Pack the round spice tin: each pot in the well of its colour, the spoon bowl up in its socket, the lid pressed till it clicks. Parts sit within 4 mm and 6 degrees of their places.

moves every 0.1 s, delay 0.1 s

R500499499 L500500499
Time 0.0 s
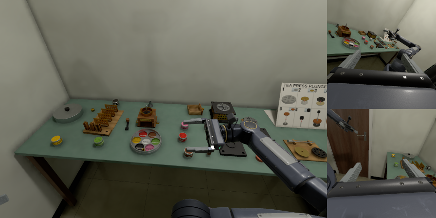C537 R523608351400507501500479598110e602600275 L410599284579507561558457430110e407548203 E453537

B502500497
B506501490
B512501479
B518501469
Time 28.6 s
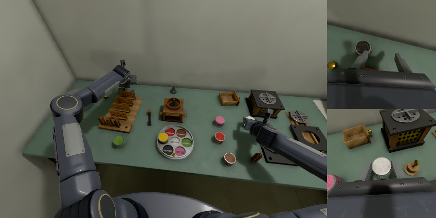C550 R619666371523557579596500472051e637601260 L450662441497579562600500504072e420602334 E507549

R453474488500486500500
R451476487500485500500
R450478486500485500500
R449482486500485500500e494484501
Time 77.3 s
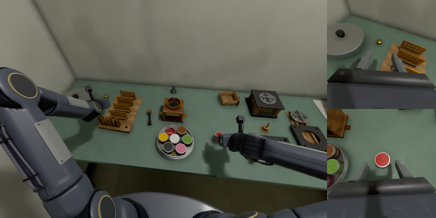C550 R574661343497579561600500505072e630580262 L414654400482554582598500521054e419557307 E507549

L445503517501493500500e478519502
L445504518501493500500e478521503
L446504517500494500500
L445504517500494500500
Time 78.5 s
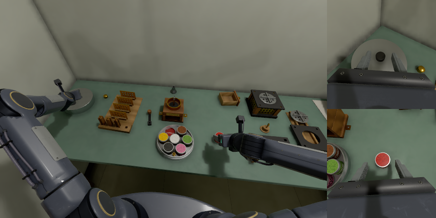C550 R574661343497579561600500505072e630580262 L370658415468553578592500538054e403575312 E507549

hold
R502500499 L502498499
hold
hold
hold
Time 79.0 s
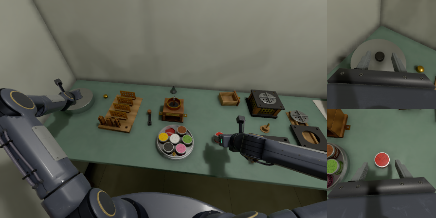C550 R575662343497579561600500505072e630580262 L370658415468553579592500538054e404575312 E507549

R500506505
R500513511
R500516513
R500515511
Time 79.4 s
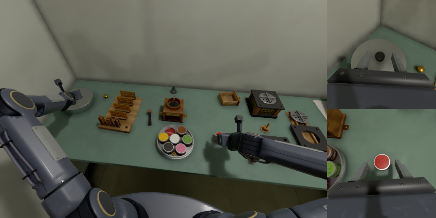C550 R575665346497579561600500505072e631583265 L370658415468553579592500538054e404575312 E507549

R500513510
R500511509
R500507505
hold
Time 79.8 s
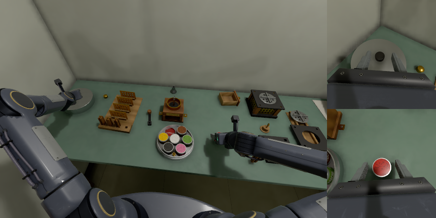C550 R575671351497579561600500505072e632590270 L370658415468553579592500538054e404575311 E507549

hold
R500499499501500500475
hold
R500500499500500500500
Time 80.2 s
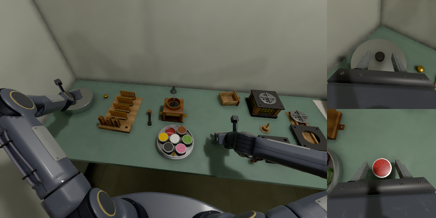C550 R575671351497578562600500505072e632591271 L370658415468553579592500538054e404575312 E507549

hold
hold
hold
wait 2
R500491499500500500494
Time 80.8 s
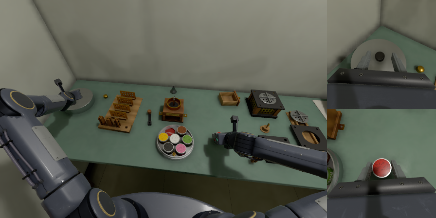C550 R575671351497579562600500505051e632591271 L370658415468553579592500538054e404575312 E507549

R498483499
R486476498500497500500e492481501
R472473496500494500500e490481507
R461471495500493500500e486480514
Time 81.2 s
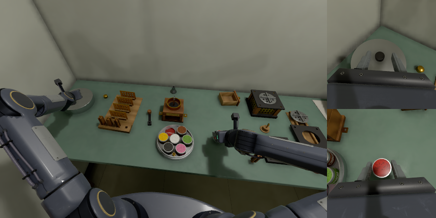C550 R573665351496579562600500506051e630586270 L370658415468553579592500538054e404575312 E507549

R457472494500492500500e484482517
R452477493500491500500
R451484493500491500500
R449493493500492500500
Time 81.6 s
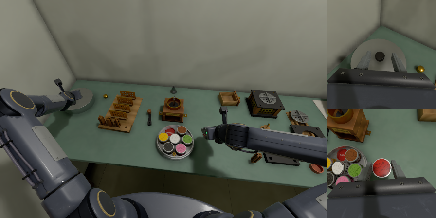C550 R555654348489579561598500518051e624578277 L370658415468553579592500538054e404575312 E507549

R448500493500492500500e480510542
R447504493501491501500e477516544
R450506493500490501500e474515540
R457507494500491500500e475513534
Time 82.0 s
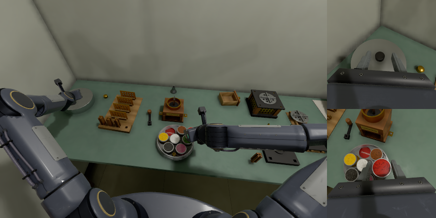C550 R533654346482579559596500530051e615581294 L370658415468553578592500538054e404575311 E507549

R468506495500494500500
R483503497
R495500498
hold
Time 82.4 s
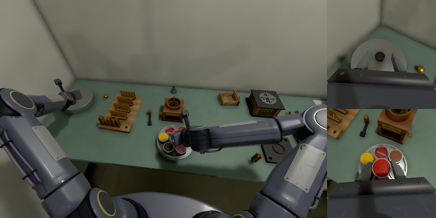C550 R519656344477579557592500538051e606584305 L370658415468553578592500538054e404575311 E507549

hold
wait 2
R502499499
hold
R501499499
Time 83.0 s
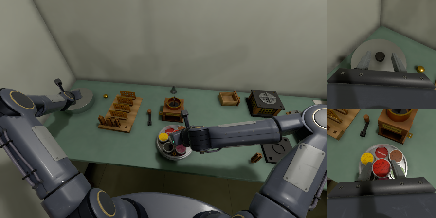C550 R519656345477579557592500538051e606584305 L370658415468553579592500538054e404575311 E507549

hold
hold
R495499511
R489500525
R484501536
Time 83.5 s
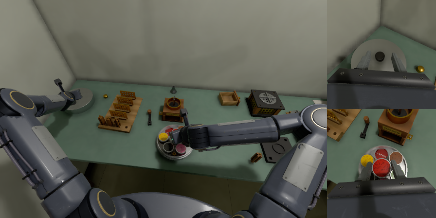C550 R517656348477579557592500538051e605585306 L370657415468553579592500538054e404575312 E507549

R483504539e484513518
R489514526e488519516
R496524511e494522512
R500523501e499518507
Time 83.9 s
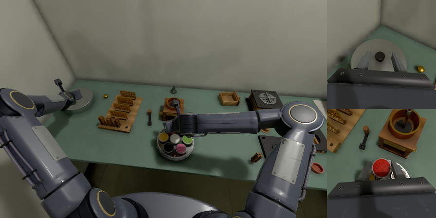C550 R512661361477579557592500538051e599590313 L370658415468553578592500538054e404575311 E507549

R501518499e499515505
R501515499
R501512499
R501507499
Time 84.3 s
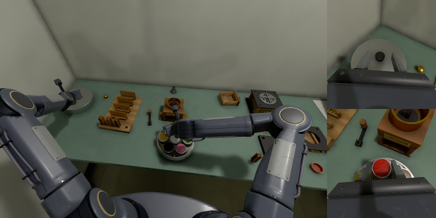C550 R511669361477579557592500538051e598596315 L370658415468553579592500538054e404575311 E507549

hold
hold
R500499499500499500510
R500499499500499500506
hold
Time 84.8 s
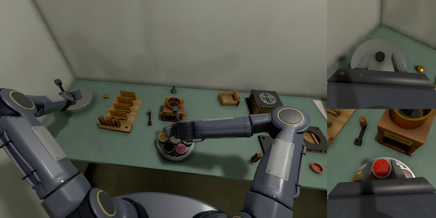C550 R511670361476579557592500539051e598598316 L370658415468553579592500538054e404575311 E507549

hold
R501497499
R501482499
R504468499501501500500
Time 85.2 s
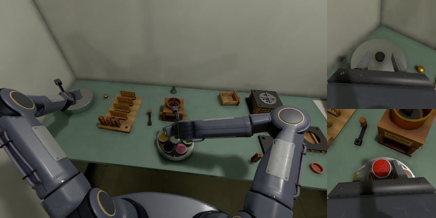C550 R511669361476579557592500539057e598597315 L370658415468553579592500538054e404575311 E507549

R521473499502504500500
R541487499502508500473e526490478
R554493499503510500500e533494472
R556494499504511500500e534492468
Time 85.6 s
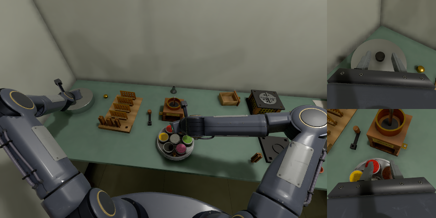C550 R523660361481577560595499532036e604590309 L370658415468553579592500538054e404575311 E507549

R558495499504511500500e531492465
R559495499504511500500e529492463
R559495499504512500500e526493463
R557496499503512500500e522494464
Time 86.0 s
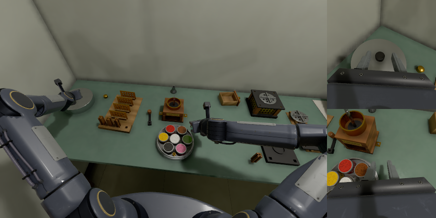C550 R547658361491574567599498516030e617586294 L370658415468553579592500538054e404575311 E507549

R558498499503511499500e520495463
R559498499504511499500e518496463
R559498499504511500500e516497464
R559498499504511500500e513498466
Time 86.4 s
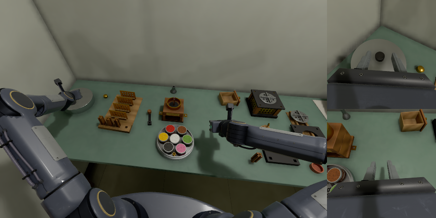C550 R572656361503570571600497499030e626583278 L370657415468553579592500538054e404575311 E507549

R558499498504512500500e511500469
R559500498504512500500e509502470
R558500498504511500500e508503472
R559501498504511499500e507504475
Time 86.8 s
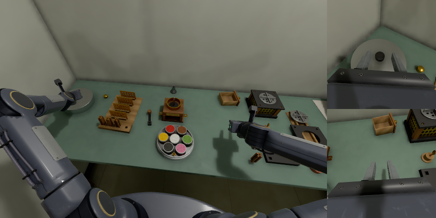C550 R596657360515566573598497482030e631583264 L370658415468553579592500538054e404575312 E507549

R558501498504511499500e506506479
R557502498503511500500e506508481
R557502498503511500500
R557502498504511500500
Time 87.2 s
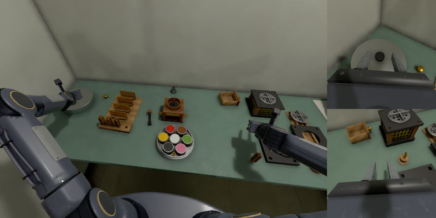C550 R621657360527563573594498467030e633585254 L370658415468553579592500538054e404575312 E507549

R550502498504510500500
R538501498503508499500
R521500498
hold
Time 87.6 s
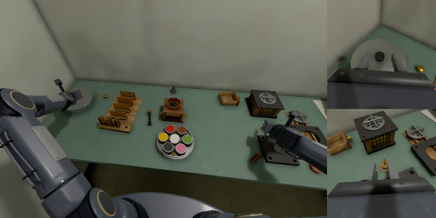C550 R640659359537559572589499455030e635589249 L370658415468553579592500538054e404575312 E507549

R500499499500501500500
hold
hold
hold
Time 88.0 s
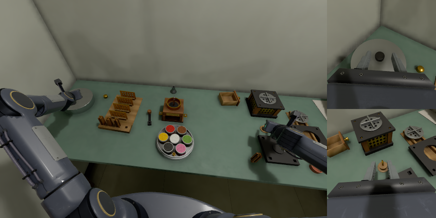C550 R640659359537559571589499454030e635589249 L370658415468553579592500538054e404575312 E507549

hold
R499499499
hold
R499499499
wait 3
R504506505500497500500
R509513510500495501500
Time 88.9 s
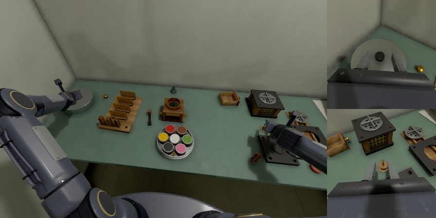C550 R640659359537559572589499455030e635589249 L370658415468553579592500538054e404575312 E507549

R510517511500496501500
R507516510
R505514509
R504511508
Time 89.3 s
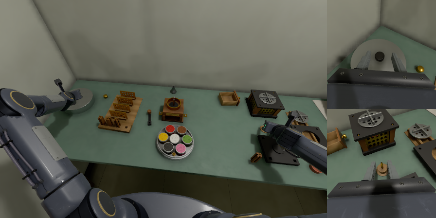C550 R644666364533560573591500459030e636594252 L370658415468553579592500538054e404575312 E507549

R502507504
R501502501
hold
R500499499500500500470
hold
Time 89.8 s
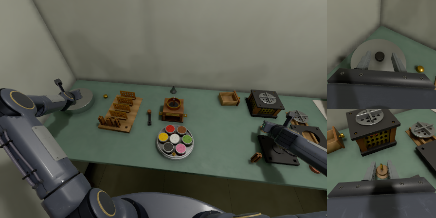C550 R645668366533560573591500459030e637598254 L370658415468553579592500538054e404575312 E507549

hold
hold
hold
hold
hold
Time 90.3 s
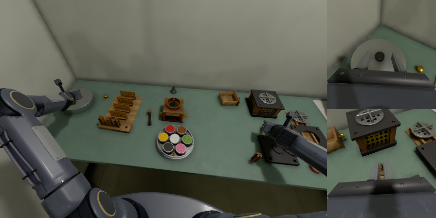C550 R645668366533560573591500459006e637598254 L370658415468553579592500538054e404575312 E507549

hold
hold
hold
R500488499
R497477498500499500500
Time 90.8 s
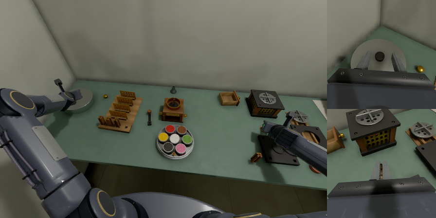C550 R645668366533560573591500459005e637598254 L370658415468553579592500538054e404575312 E507549

R481477493500493500500
R464484486500486500500
R454488482501483500500
R450489480500482500500
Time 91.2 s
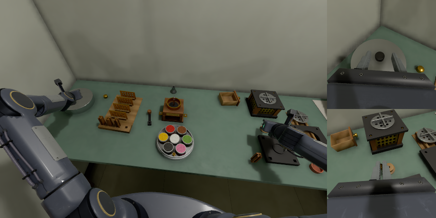C550 R635660362523560577596500471005e635588251 L370658415468553579592500538054e404575312 E507549

R448489480500481500500
R449490480500480500500
R448491479500480500500
R448493479500480500500
